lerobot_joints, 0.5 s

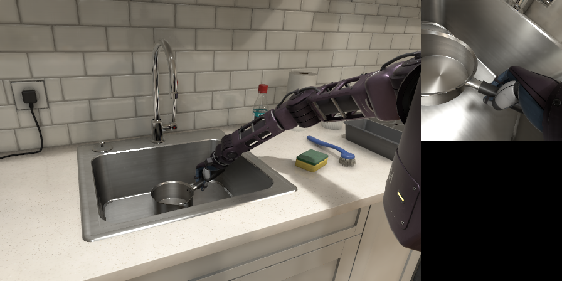R joints 60 51 -102 52 65 -19 64, 560 -425 47, 6 18 -98, 85 -52 -4, 4, tips 13 30 104, 18 46 104, 3 46 104, -11 44 102, -23 53 92. Torso joints 728. Camera 238 386 581, 31 -87 -38, -93 -35 3
{"j1.pos": 60.3, "j2.pos": 51.2, "j3.pos": -102.2, "j4.pos": 51.7, "j5.pos": 64.6, "j6.pos": -18.5, "j7.pos": 63.5, "grip.pos": 5, "thumb_x.pos": 13.5, "thumb_y.pos": 29.8, "thumb_z.pos": 103.8, "index_x.pos": 17.8, "index_y.pos": 46.4, "index_z.pos": 104.4, "middle_x.pos": 3.3, "middle_y.pos": 46.1, "middle_z.pos": 104.0, "ring_x.pos": -10.6, "ring_y.pos": 43.7, "ring_z.pos": 102.3, "little_x.pos": -23.0, "little_y.pos": 52.5, "little_z.pos": 92.1, "t1.pos": 727.6}

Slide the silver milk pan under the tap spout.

{"j1.pos": 63.8, "j2.pos": 62.6, "j3.pos": -97.1, "j4.pos": 68.3, "j5.pos": 56.4, "j6.pos": -22.5, "j7.pos": 72.4, "grip.pos": 64, "thumb_x.pos": 13.2, "thumb_y.pos": 2.3, "thumb_z.pos": 103.2, "index_x.pos": 17.0, "index_y.pos": 74.5, "index_z.pos": 104.1, "middle_x.pos": 3.2, "middle_y.pos": 64.8, "middle_z.pos": 104.9, "ring_x.pos": -10.6, "ring_y.pos": 66.5, "ring_z.pos": 102.3, "little_x.pos": -23.2, "little_y.pos": 69.8, "little_z.pos": 92.1, "t1.pos": 727.6}
